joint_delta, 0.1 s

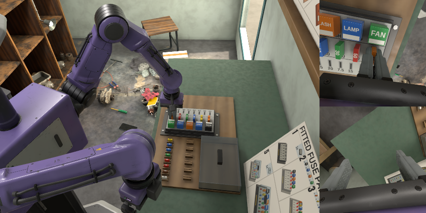R joints 140 6 55 78 115 98 -158, 490 2 293, 0 0 -100, 0 100 0, 94. L joints 156 16 -43 124 20 -33 62, 314 492 65, 0 0 -100, -95 -32 0, 8. Torso joints 748. Base. Camera 701 -223 905, -39 61 -69, 88 47 -7

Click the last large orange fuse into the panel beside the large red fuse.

R499500500500500499500500 L501499498499500496501515 B500500500
